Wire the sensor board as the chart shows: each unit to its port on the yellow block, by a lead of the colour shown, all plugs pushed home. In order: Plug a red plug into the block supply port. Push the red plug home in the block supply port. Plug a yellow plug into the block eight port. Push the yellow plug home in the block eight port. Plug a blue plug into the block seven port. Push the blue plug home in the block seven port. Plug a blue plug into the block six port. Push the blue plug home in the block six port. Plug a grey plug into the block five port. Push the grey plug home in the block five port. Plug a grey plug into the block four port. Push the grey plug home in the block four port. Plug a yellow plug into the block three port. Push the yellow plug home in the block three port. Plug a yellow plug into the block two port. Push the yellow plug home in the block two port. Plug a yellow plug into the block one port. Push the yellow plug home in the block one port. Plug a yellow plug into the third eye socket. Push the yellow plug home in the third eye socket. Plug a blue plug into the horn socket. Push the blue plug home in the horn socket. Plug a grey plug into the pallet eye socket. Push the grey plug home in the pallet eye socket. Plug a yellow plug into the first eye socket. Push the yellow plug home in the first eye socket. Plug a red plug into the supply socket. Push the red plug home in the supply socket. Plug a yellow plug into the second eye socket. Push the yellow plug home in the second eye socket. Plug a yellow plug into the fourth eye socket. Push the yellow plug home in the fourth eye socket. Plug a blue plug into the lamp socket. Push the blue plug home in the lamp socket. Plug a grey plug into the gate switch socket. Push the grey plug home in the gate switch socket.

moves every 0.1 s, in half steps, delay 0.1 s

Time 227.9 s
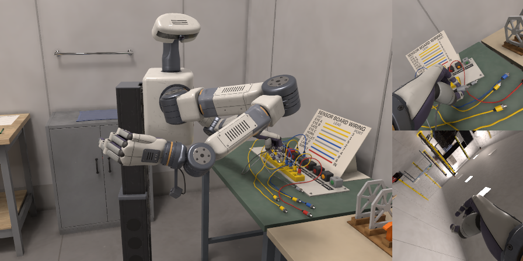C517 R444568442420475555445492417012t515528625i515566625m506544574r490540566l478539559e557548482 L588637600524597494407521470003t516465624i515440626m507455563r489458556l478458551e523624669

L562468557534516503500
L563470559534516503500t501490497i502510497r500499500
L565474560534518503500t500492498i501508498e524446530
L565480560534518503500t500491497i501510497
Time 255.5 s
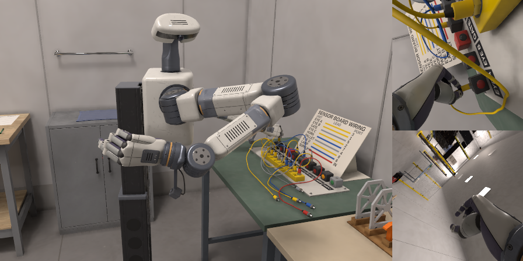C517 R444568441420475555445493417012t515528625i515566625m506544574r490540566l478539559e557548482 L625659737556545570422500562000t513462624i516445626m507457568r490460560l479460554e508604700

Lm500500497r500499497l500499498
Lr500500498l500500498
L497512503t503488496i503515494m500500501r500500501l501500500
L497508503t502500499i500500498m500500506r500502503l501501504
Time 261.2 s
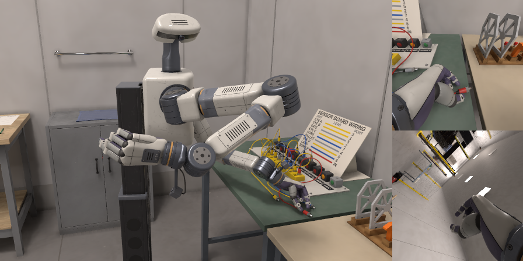C517 R444568442420475555445492417012t515528625i515566625m506544574r490540566l478539559e557548482 L606674549531579447413500450012t515472625i515434625m506456574r490460566l479461560e516639627

L503520497e513492502
L503514500e510494504
Le506496503
Lt500500499
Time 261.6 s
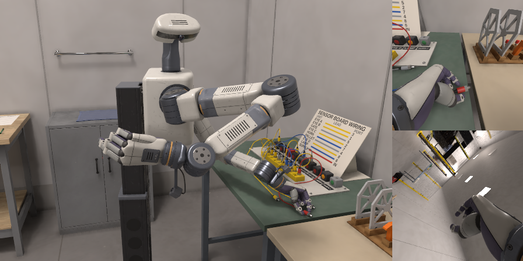C517 R444568442420475555445492417012t515528625i515566625m506544574r490540566l478539559e557548482 L607677548531579447414500449012t516472625i515434625m506456574r490460566l479461560e519637627

hold
L500504500t499500499
Lt499495500i500505500
Lt499496500e506498503
Lt499496500i500505500
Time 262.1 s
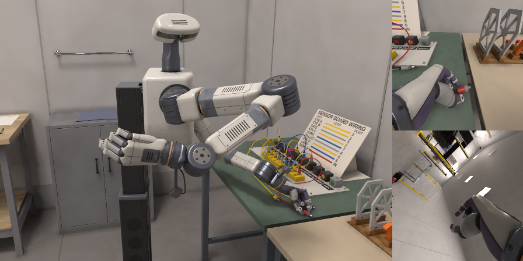C517 R444568442420475555445492417012t515528625i515566625m506544574r490540566l478539559e557548482 L607677548531579447414500449009t516470624i515436626m506456574r490460566l479461560e519637627

L500504500t499496500i500506500e507496504
Lt499496500
Lt499498500i500502500
Lt500494498i501507497m500500499r500499499
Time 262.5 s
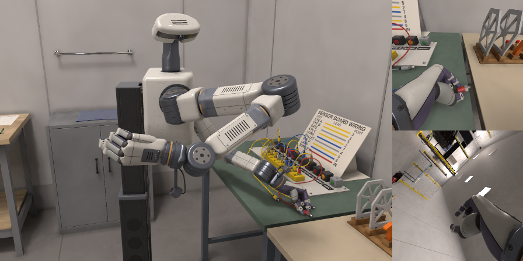C517 R444568442420475555445492417012t515528625i515566625m506544574r490540566l478539559e557548482 L607677548532579447414500449005t516468625i515440626m506456574r490460566l479461560e520636628

L500506500t500487496i502514495m500500497r500500497l500500497
Lt501482494i503518493l501500497
Lm500500497r500500497
Lt500481493m500500497r500500497l501499497
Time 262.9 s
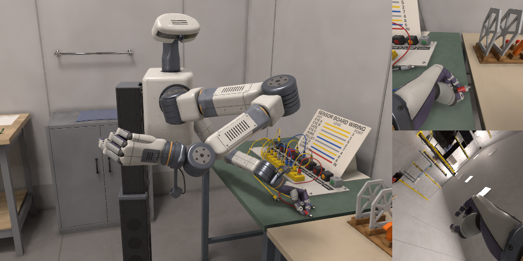C517 R444568442420475555445492417012t515528625i515566625m506544574r490540566l478539559e557548482 L607677548531579447414500449003t516467624i516442625m506456572r490460563l479461557e520636628

L500502500t500482494m500500497
L501488501m500500497r500500497l500500498
L500470503503500500500m500500497r500499497l500500498
L503446503510506499500t501487496i502512496m500500497
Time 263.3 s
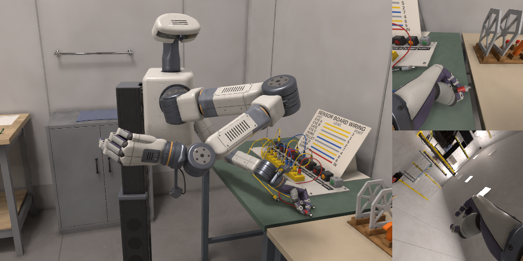C517 R444568442420475555445492417012t515528625i515566625m506544574r490540566l478539559e557548482 L607676548531579447414500449003t516467624i516442625m506456568r490460560l479460554e520636628

L504430504520512497500t500492498i501507498m500500497r500499498l500499498e534478512
L506422503528516497500m500500497r500499498e545468512
L507420504534518497500t501491497i502509497m500500497
L508422509534520497500t501489496i502511496r500499499l500499499
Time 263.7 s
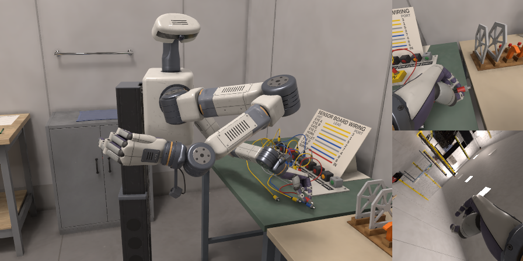C517 R444568442420475555445492417012t515528625i515566625m506544574r490540566l478539559e557548482 L607661550529586458410509458004t515467624i516441626m506455565r490459557l478459552e526632630

L510424513533520496500t501491497i501508497r500499499
L515426519534520495500r500498499
L520430526535520496500e548450517
L525434534534520497500e548446523
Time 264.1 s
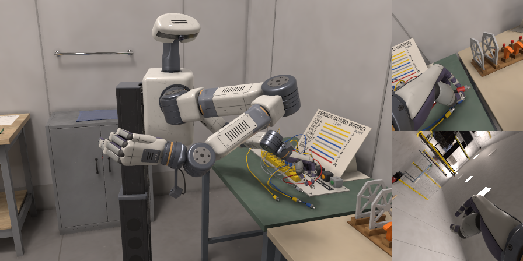C517 R444568442420475555445492417012t515528625i515566625m506544574r490540566l478539559e557548482 L610645554527593477405521475004t516467624i516441625m506455563r490457556l478458551e535624632

L531440540534520497500
L532450544533520496500
L535456550535520496500
L538464553534520497500
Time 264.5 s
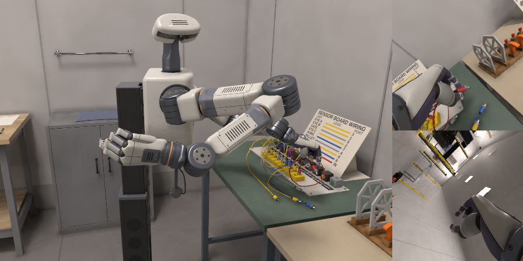C517 R444568442420475555445492417012t515528625i515566625m506544574r490540566l478539559e557548482 L616634563527596497404527496004t516467624i516441625m506455563r490457556l478458551e544614637

L542468554533520496500
L545476554534520495500
L548482554534518495500
L550488554533518496500e515458530
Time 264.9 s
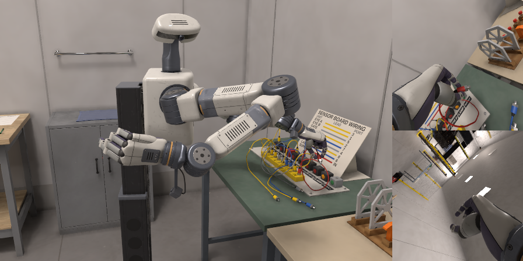C517 R444568442420475555445492417012t515528625i515566625m506544574r490540566l478539559e557548482 L626627575531593517406529517004t516467624i516441625m506455563r490457556l478458551e549605644

L552492553533520496500
L553498554533520496500t501490497i502510497
L555504550534520495500t501491498i501509498
L556512549534520495500t501489497i502511497
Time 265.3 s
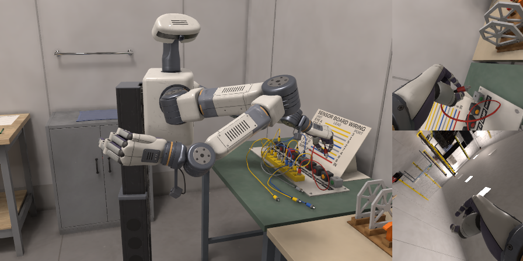C517 R444568442420475555445492417012t515528625i515566625m506544574r490540566l478539559e557548482 L637626587538586534410525537003t516467624i516441625m506455563r490457556l478458551e552597649

L558516547534520495500t501487496i502513495
L556520546533518496500t501486495i502515494
L552526544533520496500t501484495i502516494
L549536541533520496500t502482494i503518493
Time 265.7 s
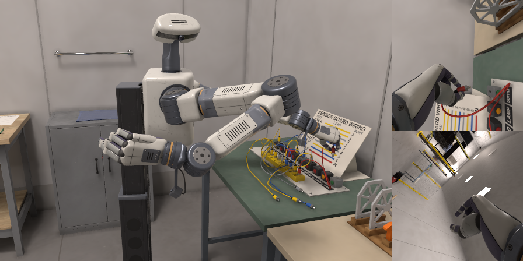C517 R444568442420475555445492417012t515528625i515566625m506544574r490540566l478539559e557548482 L651630599547572550419514557003t516466624i516442625m506456563r490457556l478458551e553593650

L545546537533520496500
L535554527531518495500e502506482
L522556517527516496500e502506482
L513548507517512497500
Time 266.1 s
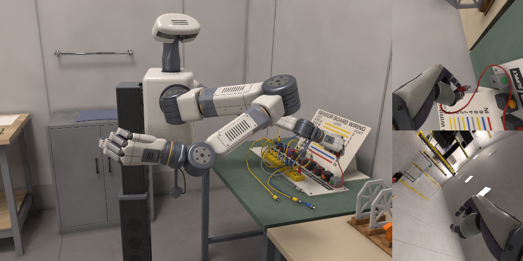C517 R444568442420475555445492417012t515528625i515566625m506544574r490540566l478539559e557548482 L659639605555560558426503567002t516466624i516442625m506456563r490457556l478458551e553593648

L506534503507506499500
L501516501t501485495i503515494
Lt501491497i502510497m500499499
L499500499500500500500t500493498i501508498
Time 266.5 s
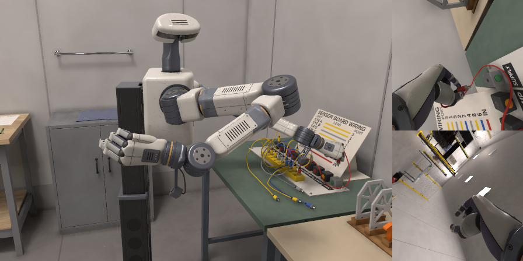C517 R444568442420475555445492417012t515528625i515566625m506544574r490540566l478539559e557548482 L660645606558556559429500570003t516466624i516442625m506455563r490457556l478458551e553595645

hold
Li501509497m500500501
hold
hold
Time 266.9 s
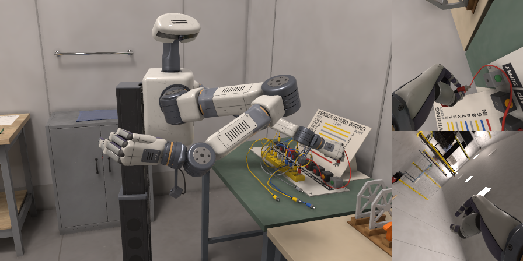C517 R444568442420475555445492417012t515528625i515566625m506544574r490540566l478539559e557548482 L660645606558556559429500570004t516467624i516441626m506455563r490457556l478458551e553595645

hold
hold
L500514500
L501528499
L501538499
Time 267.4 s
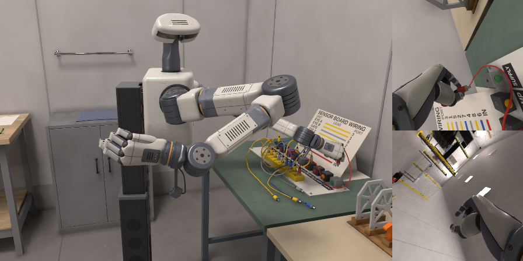C517 R444568442420475555445492417012t515528625i515566625m506544574r490540566l478539559e557548482 L660646606558556559429500570004t516467624i516441626m506455563r490457556l478458551e553595645

L503540500
L501540499
L500536500
L500528500
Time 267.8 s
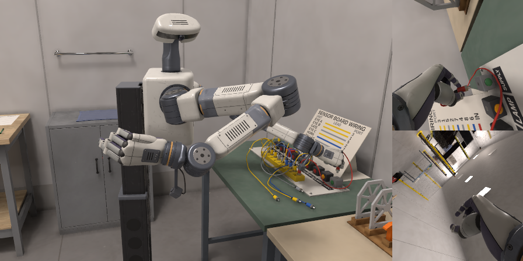C517 R444568442420475555445492417012t515528625i515566625m506544574r490540566l478539559e557548482 L660654606558556559429500570004t516467624i516441626m506455563r490457556l478458551e552599640

L500524500
L500516500
L500512500
L500510500
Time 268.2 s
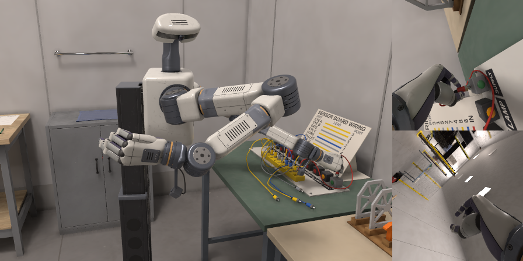C517 R444568442420475555445492417012t515528625i515566625m506544574r490540566l478539559e557548482 L660659606558556559429500570004t516467624i516441626m506455563r490457556l478458551e551602637

L500506500
hold
L500504500
hold
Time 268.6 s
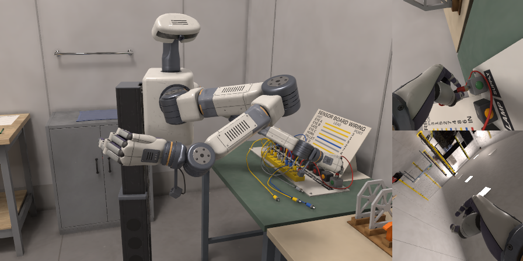C517 R444568442420475555445492417012t515528625i515566625m506544574r490540566l478539559e557548482 L660660606558556559429500570004t515467624i516441626m506455563r490457556l478458551e551602636

Lt502490497i501510497
Lt503488496i502512496
Lt503486496i502514495
Lt503485495i503516494
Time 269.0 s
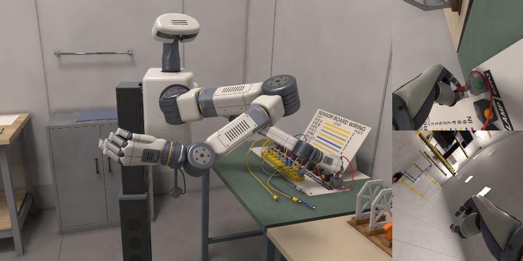C517 R444568442420475555445492417012t515528625i515566625m506544574r490540566l478539559e557548482 L660660606558556559429500570003t515466624i516441626m506455563r490457556l478458551e551602636

Lt503484494i503517493
Lt503483494i503518493m500500499
L500506503
L500508503
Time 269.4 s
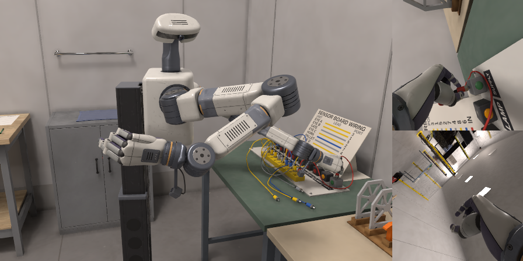C517 R444568442420475555445492417012t515528625i515566625m506544574r490540566l478539559e557548482 L660660606558556559429500570003t516466624i516442625m506455563r490457556l478458551e551602636

L499510501
L499510501
hold
hold
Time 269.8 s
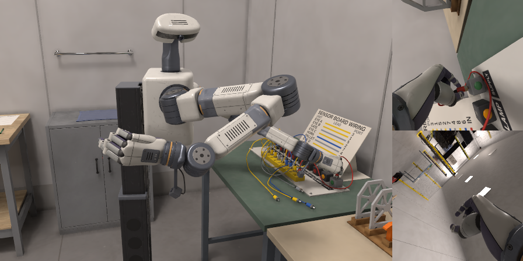C517 R444568442420475555445492417012t515528625i515566625m506544574r490540566l478539559e557548482 L660661606558556559429500570003t515466624i516442625m506455562r490457556l478458551e551603636

hold
Lt502491497i502509497
L501502504t501500500i500501500
L501494504t500502500i500498500
L500486506t500504500i499496500
L501478504t500504500
L500476503t500502500
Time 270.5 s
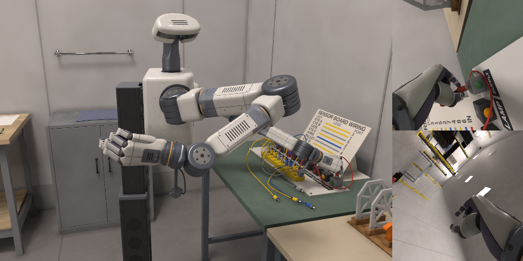C517 R444568442420475555445492417012t515528625i515566625m506544574r490540566l478539559e557548482 L660660606558556559429500570007t516468624i516439626m506455562r490457556l478458551e551602638

L500484503i500498500m500501504r500502503l500501501
Lr500503504l501502505
Lm500501508r500502506l500501504
Lm500500505l500501503
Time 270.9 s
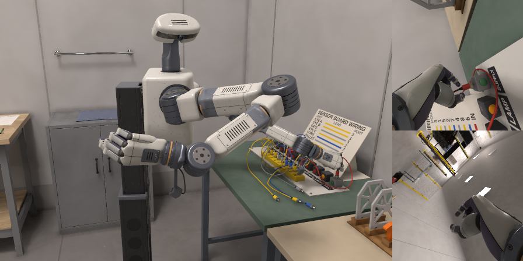C517 R444568442420475555445492417012t515528625i515566625m506544574r490540566l478539559e557548482 L660657607558556559429500570010t516471624i515436626m506456565r490459559l478460553e551601640

Lm500500503l500500502
Lt500501500m500500502r500500502
Lt499496501i500506500m500500504r500500504l501501504
L501502501m500500504
Lt500496500i501507500
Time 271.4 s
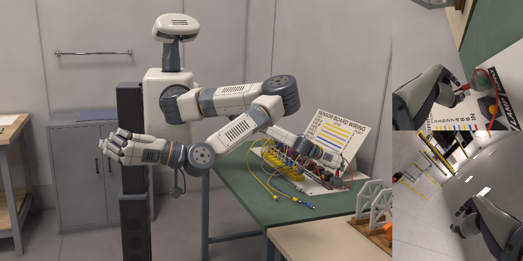C517 R444568442420475555445492417012t515528625i515566625m506544574r490540566l478539559e557548482 L660657607558556559429500570009t515470624i515436626m506456572r490460564l478461558e551601640

L500502503t500494500i501507500
Lt500494500i501507500
L500504500t500495500
L499506499t500498499i501505498
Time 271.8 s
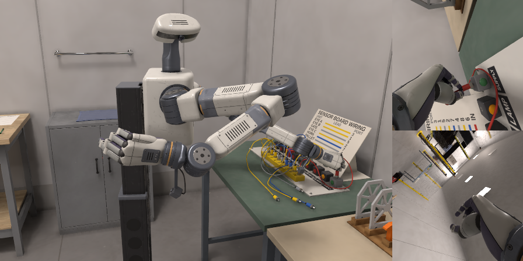C517 R444568442420475555445492417012t515528625i515566625m506544574r490540566l478539559e557548482 L660657607558556559429500570000t515464625i516444627m506456574r490460566l479461560e551601640

L499510499t501491497i502512496m500500499r500500498l500499499
L499516499t502482494i503520493m500500497r500500497l501500497
L499518499t503478492i504524491l501500497
L499522501m500500497r500500497l501500497
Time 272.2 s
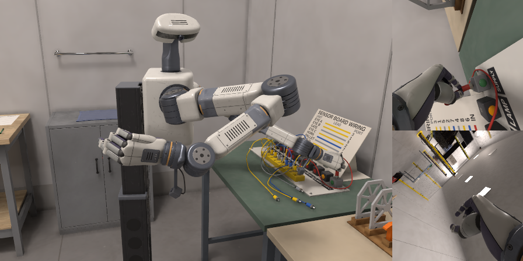C517 R444568442420475555445492417012t515528625i515566625m506544574r490540566l478539559e557548482 L660658606559556559429500570000t514463625i516445626m506456573r490460565l479461559e551601638

L499524504m500500497r500500497l501500497
L499524504m500500497
L500520506m500500497r500500497l500500498
hold
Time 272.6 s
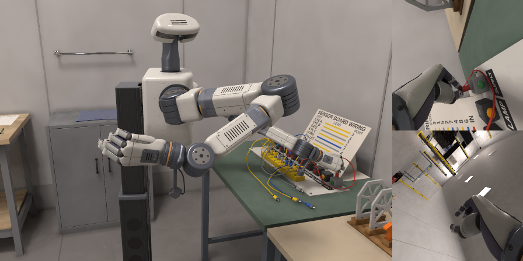C517 R444568442420475555445493417012t515528625i515566625m506544574r490540566l478539559e557548482 L660659606559556559429501571000t513464625i517447626m506456569r491460561l480461555e551602637

Lm500500497r499500497l500500498
hold
Lm500500498
L499514507t503485495i502514495m500500501r500499501l500500501
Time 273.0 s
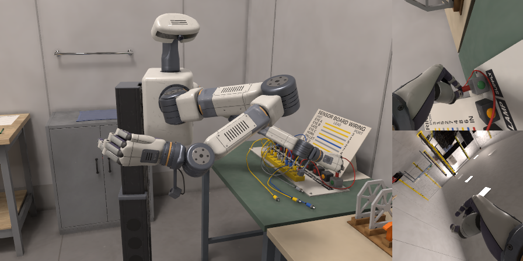C517 R444568442420475555445493417012t515528625i515566625m506544574r490540566l478539559e557548482 L660659606559555559429501571000t513463625i517447626m506456565r490460558l479461553e551602637

L497510506t502498498i499497499m500500506r500500502
L496506504t502507499i499489499r500500505l500500505
L496502501t502509500i499488499m500500506
L492496494t501509501i499489499m500500502r500500503
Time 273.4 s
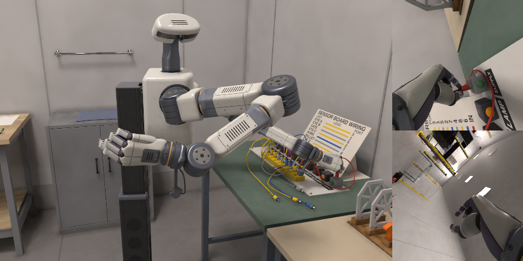C517 R444568442420475555445492417012t515528625i515566625m506544574r490540566l478539559e557548482 L660659606558556559429500570003t515466624i516440625m506456571r490460562l479461556e551602638

L486486489t500504501i499495500m500500502r500500502l500500502e503490514
L475474480499498501500t500501500i499500500m500500502r500500502
L466464474493496501500i500502501r500500502l500500502
L461456474483492503500i500502500
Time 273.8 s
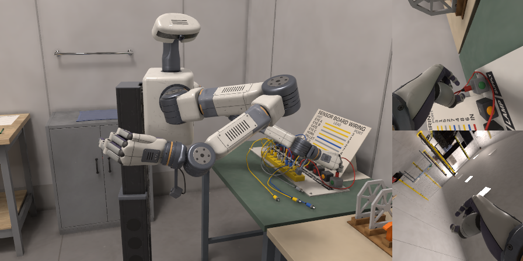C517 R444568442420475555445492417012t515528625i515566625m506544574r490540566l478539559e557548482 L656656603557557559428500570012t515472625i515433625m507456574r490460565l478461559e551601641

L458452480473486507500
L458452485469484508500
L459450487467484510500
L456450490467484510500
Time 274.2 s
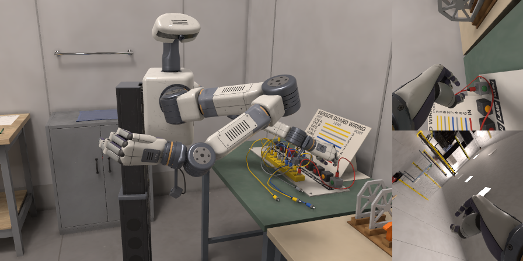C517 R444568442420475555445492417012t515528625i515566625m506544574r490540566l478539559e557548482 L645645598548572550421511560011t515472624i515435625m507456574r490460566l478461560e550600651

L455452491469484508500e494494534
L451458492469484508500
L448462492467482510500
L442472492467482510500
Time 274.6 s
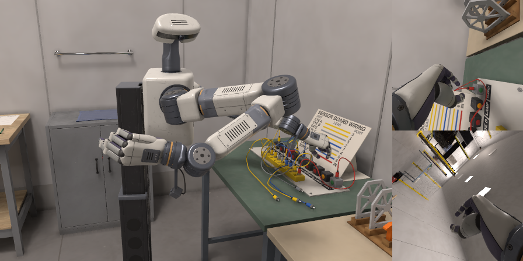C517 R444568442420475555445492417012t515528625i515566625m506544574r490540566l478539559e557548482 L636636596539584537415518549011t515472624i515435625m507456574r490460566l478461560e548599657

L439482492469484508500
L436490492469484508500
L436498490467484510500e476524524
L436506490467484510500e472526522
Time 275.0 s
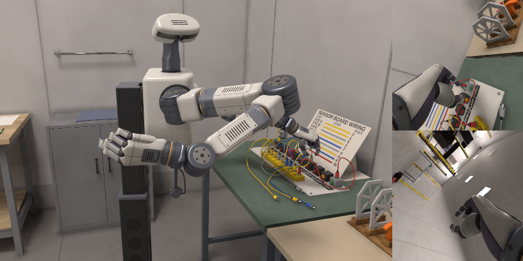C517 R444568442420475555445492417012t515528625i515566625m506544574r490540566l478539559e557548482 L622633594531593520408523533011t515472624i515435625m507456574r490460566l478461560e544604663

L435510491469484508500e467532521
L436516492469484508500
L438522491469484508500
L439526492467484510500
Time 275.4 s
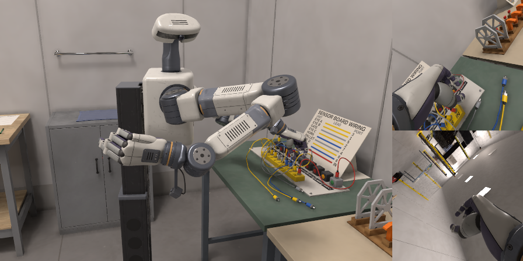C517 R444568442420475555445492417012t515528625i515566625m506544574r490540566l478539559e557548482 L608636591524597501404523516011t515472624i515435625m507456574r490460566l478461560e537611667

L441530494467484510500
L443536494469484508500
L446542494467484507500e445540515
L452548494467484507500e442538515
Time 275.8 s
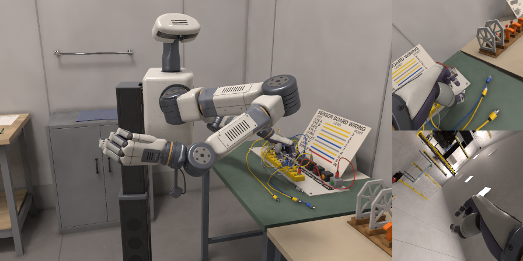C517 R444568442420475555445492417012t515528625i515566625m506544574r490540566l478539559e557548482 L595643589519596480402519499011t515472624i515435625m507456574r490460566l478461560e526620671

L456552495467484510500e439536512
L459558495467484510500e435536511
L465562498467484507500
L470564498467484507500
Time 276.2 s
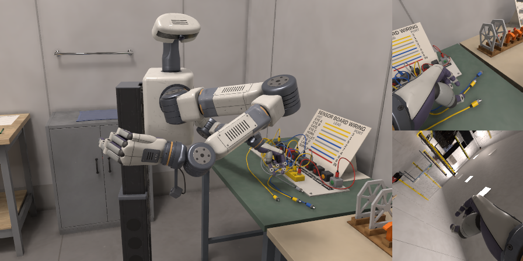C517 R444568442420475555445492417012t515528625i515566625m506544574r490540566l478539559e557548482 L586654587517590459402511484011t515472624i515435625m507456574r490460566l478461560e513628673

L473566498469484508500
L476562498473488507500
L479552498482492504500
L489530500491496503500
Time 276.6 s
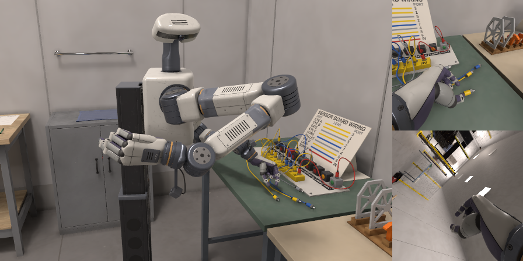C517 R444568442420475555445492417012t515528625i515566625m506544574r490540566l478539559e557548482 L580668586517580442404501472011t515472624i515435625m507456574r490460566l478461560e497635674

hold
L500500500
hold
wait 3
L507508490
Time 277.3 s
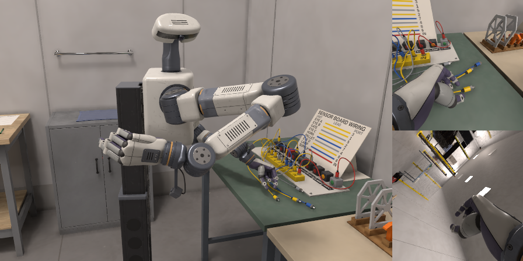C517 R444568442420475555445492417012t515528625i515566625m506544574r490540566l478539559e557548482 L580669586517579441404500472011t515472624i515435625m507456574r490460566l478461560e496635673

L514518480e513508482
L517524475e514510475
L517524478e512510475
L511524483e506508480
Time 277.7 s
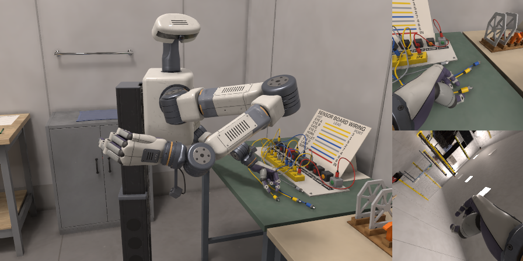C517 R444568442420475555445492417012t515528625i515566625m506544574r490540566l478539559e557548482 L582672583517579441404500472011t515472624i515435625m507456574r490460566l478461560e498637670

L507522490e502506487
L504518496e499504490
L501514499e497504494
L500508500e499502499
